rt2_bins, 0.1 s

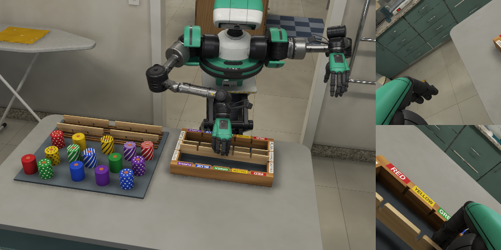R 614 -60 77, 3 2 -100, 100 -4 3, 1, tips 15 36 125, 21 53 126, 4 52 124, -13 49 122, -28 49 110. L 442 363 293, 0 0 -100, -100 0 0, 96, tips 15 12 123, 21 -106 124, 4 -106 125, -13 -107 122, -28 -104 102. Base. Camera 1906 -221 1057, -83 0 -55, -1 100 2

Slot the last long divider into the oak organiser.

0 129 127 127 128 128 128 255 128 128 128 128 128 128 128 128 128 128 128 128 128 128 128 128 128 128 128 128 128 0 128 128 128 128 128 128 128 128 128 128 128 128 128 128 128 128 128 128
